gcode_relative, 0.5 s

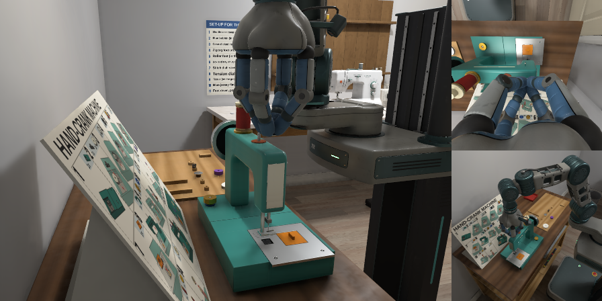R 461 354 235, 0 0 -100, 71 71 0, 2, tips 0 -10 158, 11 0 158, 0 10 159, -11 0 158. Base. Camera 657 812 324, -26 -93 -26, -96 27 0

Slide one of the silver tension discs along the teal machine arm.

G91 G1 X0.1 Y0.4 Z-17.6 A0.0 B0.0 C0.0 S0.0
M100 (thumb) 0.0 -0.1 -1.0
